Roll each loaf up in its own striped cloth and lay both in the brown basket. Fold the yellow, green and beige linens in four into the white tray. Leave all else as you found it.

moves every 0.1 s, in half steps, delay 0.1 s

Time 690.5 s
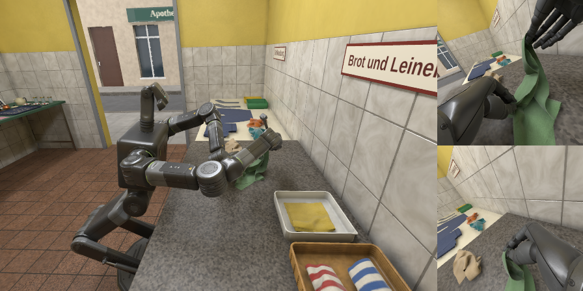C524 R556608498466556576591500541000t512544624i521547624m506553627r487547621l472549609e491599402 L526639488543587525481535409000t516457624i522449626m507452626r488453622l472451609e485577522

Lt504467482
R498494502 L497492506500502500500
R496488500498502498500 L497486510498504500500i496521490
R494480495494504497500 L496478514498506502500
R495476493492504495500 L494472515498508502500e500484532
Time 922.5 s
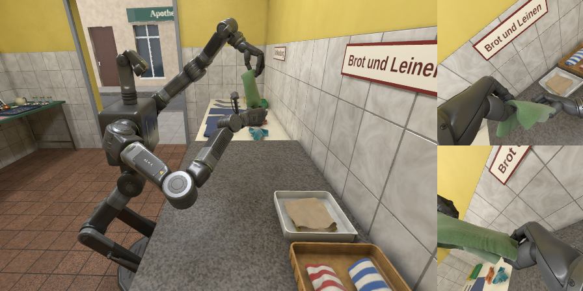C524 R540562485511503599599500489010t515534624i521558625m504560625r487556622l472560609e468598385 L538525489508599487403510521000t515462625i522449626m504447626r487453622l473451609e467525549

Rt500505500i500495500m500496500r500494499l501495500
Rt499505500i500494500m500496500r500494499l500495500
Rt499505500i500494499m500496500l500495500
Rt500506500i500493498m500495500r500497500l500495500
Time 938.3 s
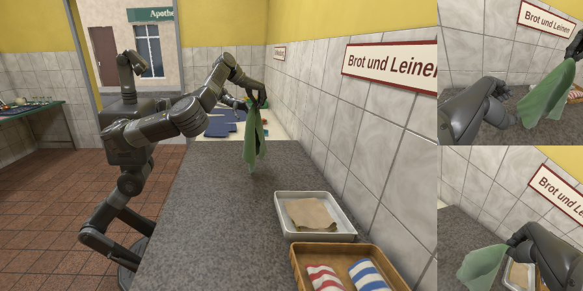C524 R539555477520597512598479507000t513546623i521553626m503553626r487547621l472549609e477545402 L530583528510562422402518501041t515481624i521425625m504425625r488425621l473423609e442578614

hold
hold
hold
hold
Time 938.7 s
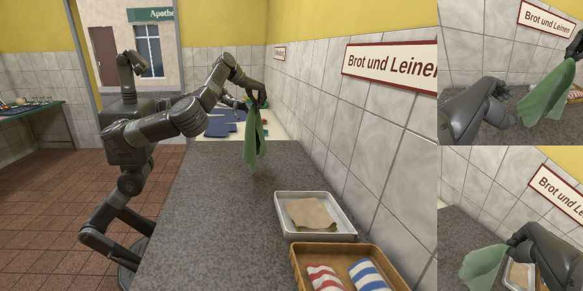C524 R539555477520597512598479507000t513546623i521553626m503553626r487547621l472549609e477545402 L530583528510562422402518501041t515481624i521425625m504425625r488425621l473423609e442578614

hold
hold
hold
hold
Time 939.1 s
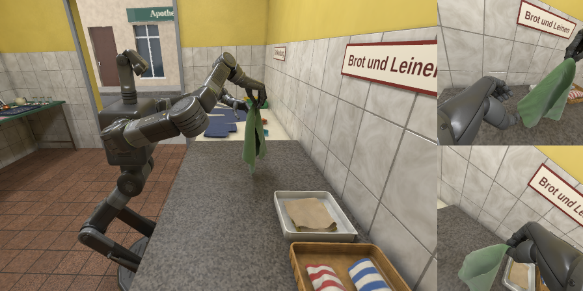C524 R539555477520597512598479507000t513546623i521553626m503553626r487547621l472549609e477545402 L530583528510562422402518501041t515481624i521425625m504425625r488425621l473423609e442578614

hold
hold
hold
hold
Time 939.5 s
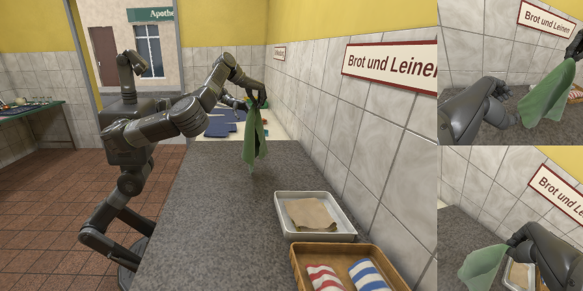C524 R539555477520597512598479507000t513546623i521553626m503553626r487547621l472549609e477545402 L530583528510562422402518501041t515481624i521425625m504425625r488425621l473423609e442578614

hold
hold
hold
hold
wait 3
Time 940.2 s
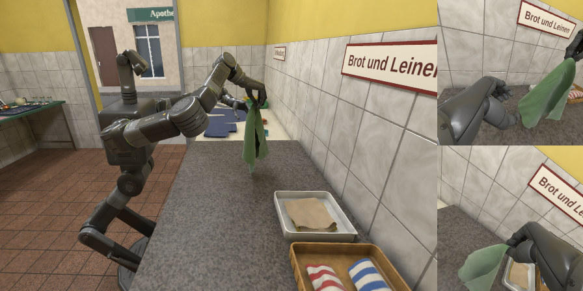C524 R539555477520597512598479507000t513546623i521553626m503553626r487547621l472549609e477545402 L530583528510562422402518501041t515481624i521425625m504425625r488425621l473423609e442578614

hold
hold
hold
hold
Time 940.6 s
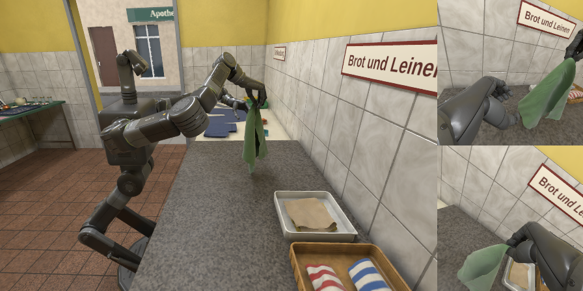C524 R539555477520597512598479507000t513546623i521553626m503553626r487547621l472549609e477545402 L530583528510562422402518501041t515481624i521425625m504425625r488425621l473423609e442578614

hold
hold
hold
hold
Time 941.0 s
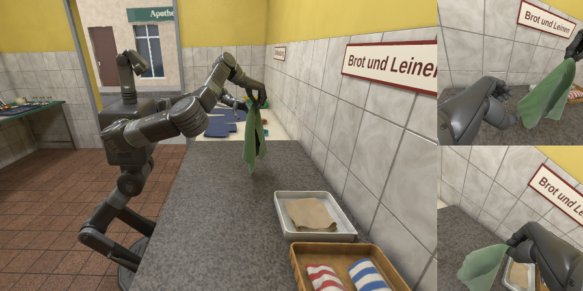C524 R539555477520597512598479507000t513546623i521553626m503553626r487547621l472549609e477545402 L530583528510562422402518501041t515481624i521425625m504425625r488425621l473423609e442578614

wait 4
L498504486498500502500t500494500i500504500m500505500r500505500l500504500
L497512474496502504500
L494522461491502505500t500494500m500505500l500504500
L495526453491502507500i500503500m500504500r500503500l500504500
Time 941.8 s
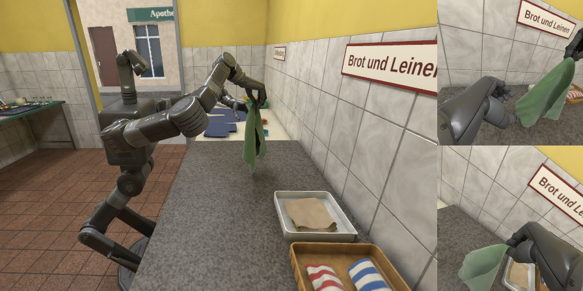C524 R539555477520597512598479507000t513546623i521553626m503553626r487547621l472549609e477545402 L530585524509560421401516502032t515476624i521429625m504430625r488429621l473427609e444579612

L496528447491502507500i500503500
L496528447489502507500t500501500i500501501m501500500
L494528449489502507500t500494499i500501500m500501500
L494528449491502507500t500499500i500501500
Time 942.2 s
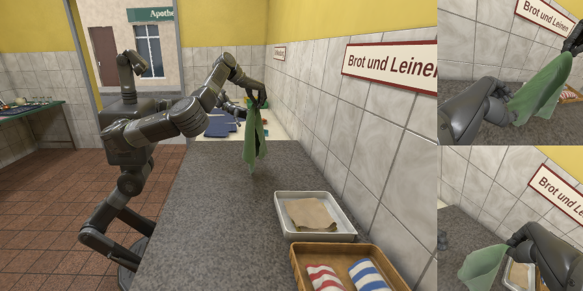C524 R540555477520597512598479507000t513546623i521553626m503553626r487547621l472549609e477545402 L530591513504554416401511502028t515474624i521431625m504432625r488432621l473430609e449583609

L496530449491502507500i500502500m500501500
L496530449489502507500t500503500e522516480
L495526453489502505500t500502500e520518480
L496520459491502505500
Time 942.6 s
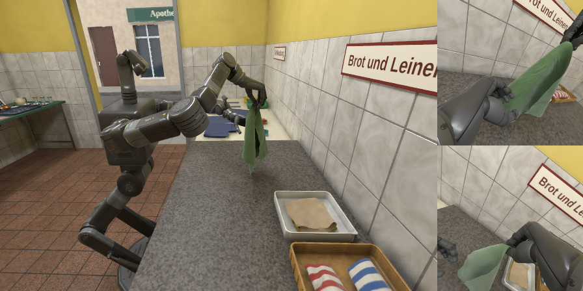C524 R540555477520597512598479507000t513546623i521553626m503553626r487547621l472549609e477546402 L529598503500548412400506503025t515473624i521432625m504433625r488432621l473430609e454587604

L496516467494502503500
L497512475496502502500
L497506488
hold
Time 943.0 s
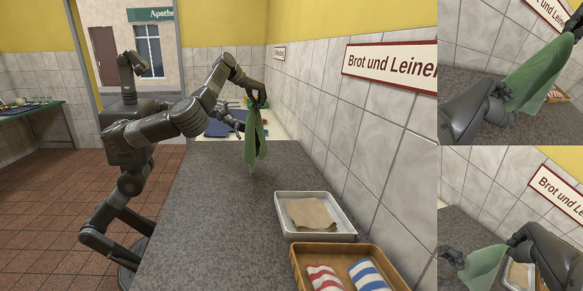C524 R539555477520597512598479507000t513546623i521553626m503553626r487547621l472549609e477546402 L529601496498544410400504505026t515474624i521433625m504433625r488432621l473430609e456590601

hold
hold
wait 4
L499500492
L498502486500500502500
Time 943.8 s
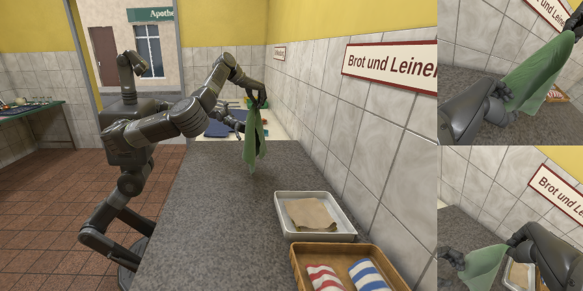C524 R539555477520597512598479507000t513546623i521553626m503553626r487547621l472549609e477546402 L529602496498544410400504504026t515474624i521433625m504433625r488432621l473430609e456591601

L496506477
L497508472
L496510467
L497510470
